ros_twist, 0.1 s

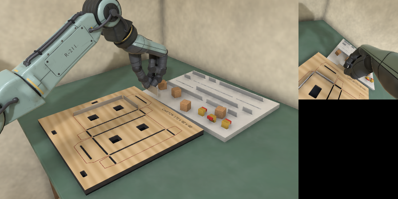R 759 0 93, 4 -2 -100, 99 -14 4, 0, tips 20 48 148, 30 65 150, 8 64 149, -13 51 68. Base. Camera 239 -535 447, 61 63 -48, 70 -71 -5

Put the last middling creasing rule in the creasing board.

twist: {linear: {x: -0.196, y: -0.036, z: -0.002}, angular: {x: -0.03, y: -0.01, z: -0.03}}
gripper: {position: 0.000}
thumb: {thumb_x: 0.000, thumb_y: 0.000, thumb_z: 0.000}
index: {index_x: 0.000, index_y: 0.000, index_z: 0.000}
middle: {middle_x: 0.000, middle_y: 0.000, middle_z: 0.000}
ring: {ring_x: 0.000, ring_y: 0.000, ring_z: 0.000}
cmd_vel: {linear: {x: 0.000, y: 0.000}, angular: {z: 0.00}}
